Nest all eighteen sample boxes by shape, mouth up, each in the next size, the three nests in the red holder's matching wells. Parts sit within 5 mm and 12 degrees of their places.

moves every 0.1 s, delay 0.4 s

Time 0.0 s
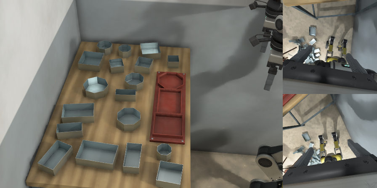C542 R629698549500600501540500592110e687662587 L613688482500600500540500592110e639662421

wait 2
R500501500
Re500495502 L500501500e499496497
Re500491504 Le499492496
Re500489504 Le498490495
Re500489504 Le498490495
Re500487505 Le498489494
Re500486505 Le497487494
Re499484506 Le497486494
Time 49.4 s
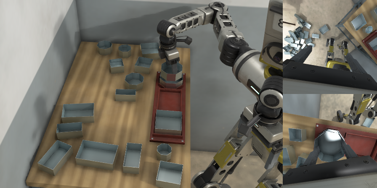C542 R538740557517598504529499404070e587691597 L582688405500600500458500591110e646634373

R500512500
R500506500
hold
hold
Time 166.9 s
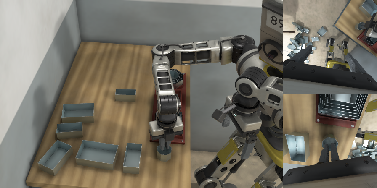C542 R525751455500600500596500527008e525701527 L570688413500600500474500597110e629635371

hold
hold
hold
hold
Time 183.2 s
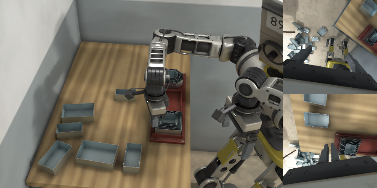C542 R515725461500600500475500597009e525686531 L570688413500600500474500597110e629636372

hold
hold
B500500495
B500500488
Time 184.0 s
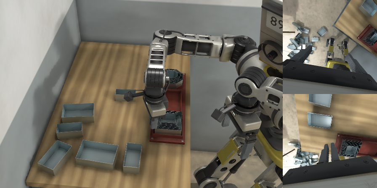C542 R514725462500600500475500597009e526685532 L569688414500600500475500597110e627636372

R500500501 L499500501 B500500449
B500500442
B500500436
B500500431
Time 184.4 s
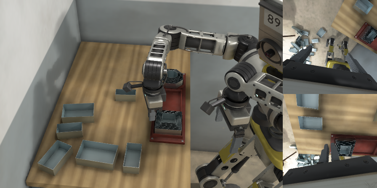C542 R513725474500600500486500599009e532685543 L563688420500600500486500599110e616636372

B500500426
B500500422
B500500420
B500500418
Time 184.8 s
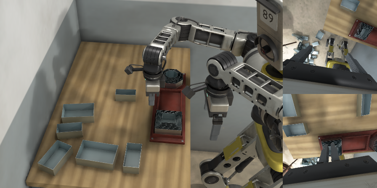C542 R514725496500600500504500600009e546685559 L553688434500600500505500600110e596636376

B500500417
B500500417
B500500418
R501500500 B500500419
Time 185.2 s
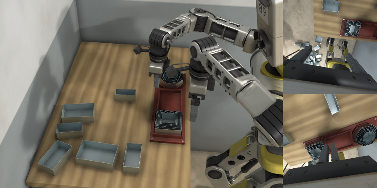C542 R522725522500600500528500596009e568685576 L544688452500600500528500596110e573636386

B500500421
B500500425
B500500430
B500500434
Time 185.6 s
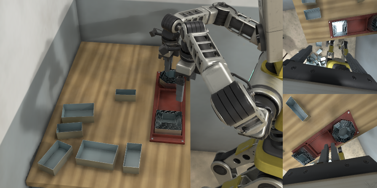C542 R536725546500600500551500586009e594686587 L541688473500600500551500586110e552636402

R499500500 B500500440
B500500446
B500500453
B500500461
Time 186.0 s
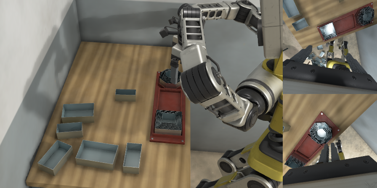C542 R553725564500600500568500573009e618686592 L542688491500600500568500573110e537636420

L500500499 B500500469
B500500477
R499500499 B500500485
B500500493
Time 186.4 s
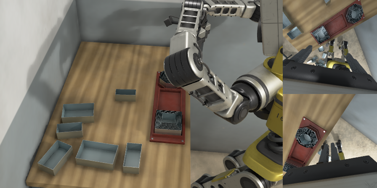C542 R566725573500600500578500563009e634686592 L544688504500600500578500562110e530636433

hold
hold
hold
L499500500
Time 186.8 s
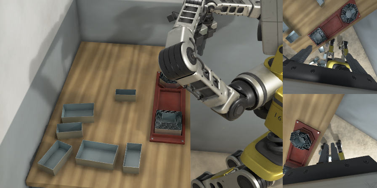C542 R570725576500600500581500559009e640686591 L546688507500600500581500559110e527636438

L495500500501499500500
L489499500502497501500e501501495
L483498500503495502500e503501492
L478498499503493502500e503502489
L472498497504492502500e502504486
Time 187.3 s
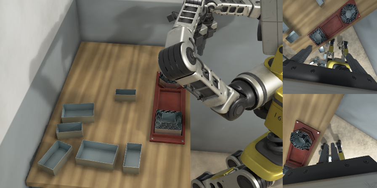C542 R570725576500600500581500559009e640685591 L545688507500600500581500559110e527636437

L467497495505491503500e502505484
L462498492505489504500e502507482
L458499489505488504500e502508480
L454500485506488503500e502510479
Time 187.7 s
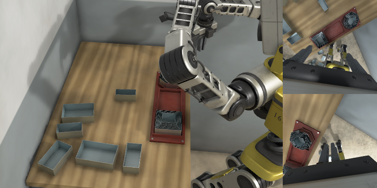C542 R570725576500600500581500559009e640686591 L536687507497600505575499566110e528637432

L451502481505487503500e503511478
L450506477505487504500e502514478
L450509473504487504500e502516478
L451512469503487503500e501517478
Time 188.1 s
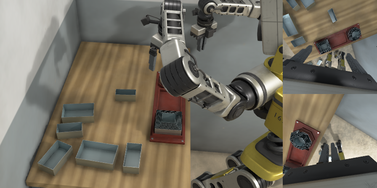C542 R570725576500600500581500559009e640685591 L518687502491599512563496578110e529641424

L453517466502487502500e501518480
L456521464502487502500e501519481
L460525464501489501500
L464528464500490501500
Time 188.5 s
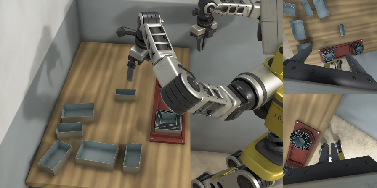C542 R570725576500600500581500559009e640686591 L497691491484597516547493588110e529648414

L469532465498491500500e498521487
L473533468498492500500e497521489
L477534471497494499500e497520491
L481533473497495499500e497518493
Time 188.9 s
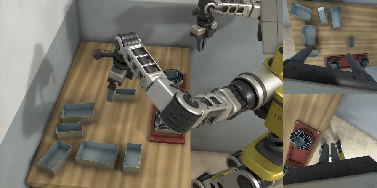C542 R570725576500600500581500559009e640686591 L479701475481597516532491594110e529657407

L485532476497496499500e497517494
L488529480497497499500e496516496
L491527484496498499500e496513498
L493523487496499499500e497512498
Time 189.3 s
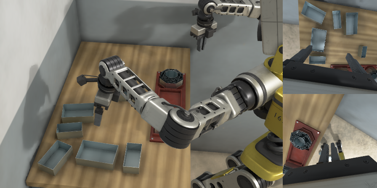C542 R570725576500600500581500559009e640686591 L469716462481598511522494597110e528666403

L495519489e498510498
L497515492498499500500e499506499
L498510495498499500500e499506499
L499505497e499503500
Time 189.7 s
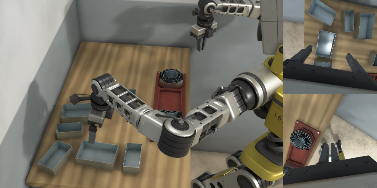C542 R570725576500600500581500559009e640685591 L465727455482598505519498598110e526672401

hold
L500500500
hold
hold
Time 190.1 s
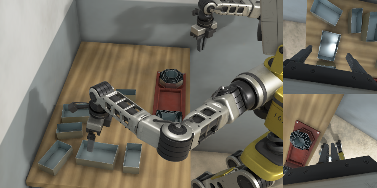C542 R570725576500600500581500559009e640686591 L464732452483598503518500598110e526674401

L500500500
L500500500500500500460
L500507500500500500460
L500519499500500500460
L501528499500501499478
L501529500
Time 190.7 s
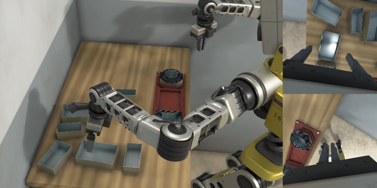C542 R570725576500600500581500559009e640686591 L464732452483598503518500598109e526674401

L500526500
L500521500
L500518500
L500520500
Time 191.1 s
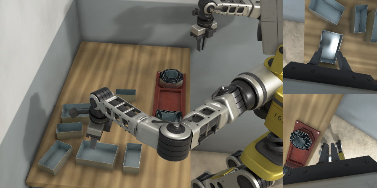C542 R570725576500600500581500559009e640686591 L464741452484599503519500598048e525675402

L500518500
L500513500500500500526
L500506500
hold
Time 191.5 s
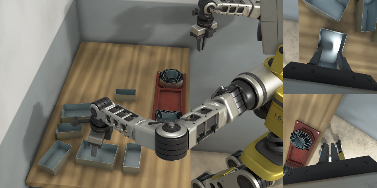C542 R570725576500600500581500559009e640686591 L464750452484599503519500598048e523676403

hold
hold
hold
hold
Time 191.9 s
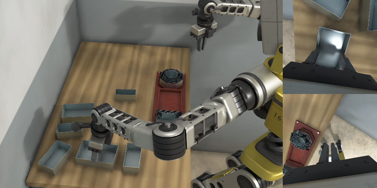C542 R570725576500600500581500559009e640686591 L464754452483599503519500598063e522677403

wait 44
L500496499
L500489499
L500477501
L502468503500501501500
L509465510500505500500
L519466519500512500500e506499495
L531476531500519500500
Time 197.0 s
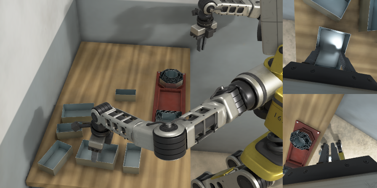C542 R570725576500600500581500559009e640686591 L464751452484599503519500598063e524675403

L541489541500525500500
L546498547500528500500
L548500549501529500500
L549501549501529499500
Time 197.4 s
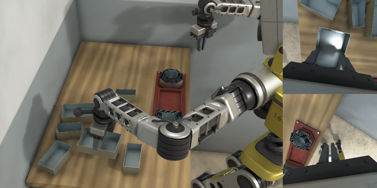C542 R570725576500600500581500559009e640686591 L470737458483598505531500595063e526674401

L549501548500529499500
L548500549500529500500
L548500549500529500500
L548500548501529499500e470546553
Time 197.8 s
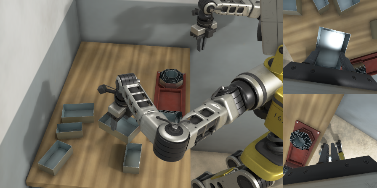C542 R570725576500600500581500559009e639686591 L490736478487598512567500575063e520679405

L548500548501528499500e475542564
L547499547500528500500e480536568
L545499545500527500500e488528570
L537500536500521500500e494512555
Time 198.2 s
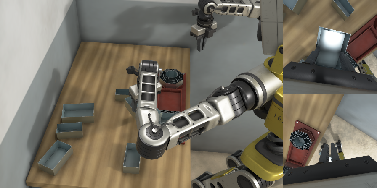C542 R570725576500600500581500559009e640685591 L510736499493599516592500539063e507697422

L525500524501514500500e498502535
L513500513501508499500
hold
hold
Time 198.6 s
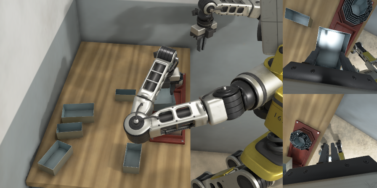C542 R570725576500600500581500559009e640685591 L530736518500599517600500500063e501708451

L500499500500500500500
hold
hold
L500500499
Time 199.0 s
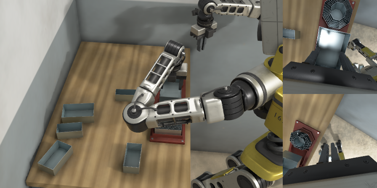C542 R570725576500600500581500559009e640685591 L535736523502598517599500490063e501708455

hold
hold
hold
hold
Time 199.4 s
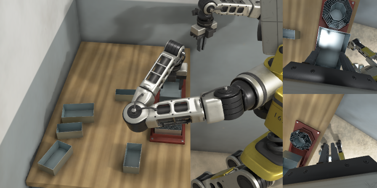C542 R570725576500600500581500559009e640685591 L535736523502598517599500490063e501708455

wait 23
L500504501
L500509501
L500515501
L500520500
L500522500
L500521500
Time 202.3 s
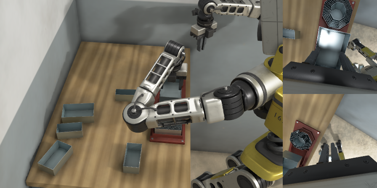C542 R570725576500600500581500559009e640685591 L535737523502598517599500490063e501709455

L500519500
L500515500
L500510500
L500505500500500500490
